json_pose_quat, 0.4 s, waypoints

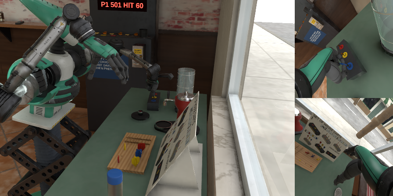R 403 -326 406, 0 0 -100, 100 0 0, 96, tips 15 -12 123, 21 106 124, 4 106 125, -13 107 122, -28 104 102. L 462 393 78, -11 0 -99, 4 -100 0, 0, tips 18 -37 105, 19 -54 107, 7 -44 70, -10 -40 63, -21 -40 56. Base. Camera 662 -1153 669, -14 92 -36, 99 16 2
{"right": {"position": [0.403, -0.326, 0.406], "rotation": [0.001, -0.707, -0.707, -0.002], "gripper": 0.096, "thumb": [0.015, -0.012, 0.123], "index": [0.021, 0.106, 0.124], "middle": [0.004, 0.106, 0.125], "ring": [-0.013, 0.107, 0.122], "little": [-0.028, 0.104, 0.102]}, "left": {"position": [0.462, 0.393, 0.078], "rotation": [0.001, 0.998, 0.018, -0.055], "gripper": 0.000, "thumb": [0.018, -0.037, 0.105], "index": [0.019, -0.054, 0.107], "middle": [0.007, -0.044, 0.070], "ring": [-0.010, -0.040, 0.063], "little": [-0.021, -0.040, 0.056]}, "base": [0.000, 0.000, 0.000]}

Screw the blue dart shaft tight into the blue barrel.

{"right": {"position": [0.403, -0.327, 0.406]}, "left": {"position": [0.463, 0.397, 0.076], "rotation": [-0.017, 0.935, -0.351, -0.050], "thumb": [0.019, -0.046, 0.101], "index": [0.021, -0.046, 0.103], "middle": [0.007, -0.044, 0.066], "ring": [-0.010, -0.040, 0.059], "little": [-0.021, -0.041, 0.054]}}
